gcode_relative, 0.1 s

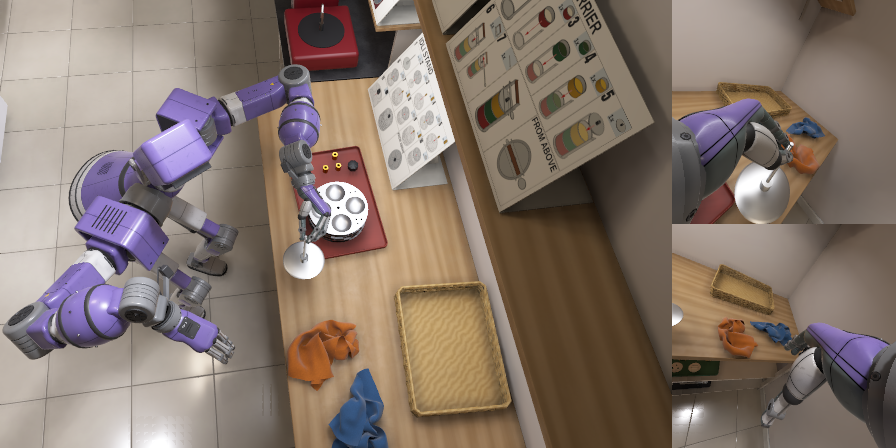R 419 -349 326, 0 0 -100, 100 0 0, 96, tips 15 -12 123, 21 106 124, 4 106 125, -13 107 122. L 507 11 232, 3 -86 -52, -100 -3 0, 1, tips 14 -38 124, 20 -55 126, 4 -54 125, -12 -49 122. Base. Camera 724 -545 1551, -11 43 -90, 92 38 7

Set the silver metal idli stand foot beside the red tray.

T2 G91 G1 X0.0 Y0.0 Z0.0 A0.0 B0.0 C0.0 S0.0
M100 (base) -1.6 8.0 1.1
